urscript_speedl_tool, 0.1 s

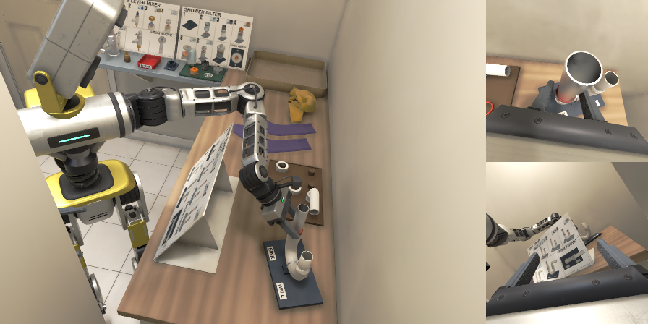R -372 787 550, 97 -26 3, 14 41 -90, 110. L 226 757 586, 67 71 -21, -30 0 -95, 50. Base. Camera 923, 6 67 74, 100 -10 0

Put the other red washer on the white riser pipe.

speedl(in_tool([0.000, 0.000, 0.000, 0.00, 0.00, 0.00]), a=5) # right
rq_move(0) # right
speedl(in_tool([0.024, -0.002, -0.129, 0.00, 0.00, 0.00]), a=5) # left
rq_move(140) # left
set_base([0.000, 0.000, 0.00])
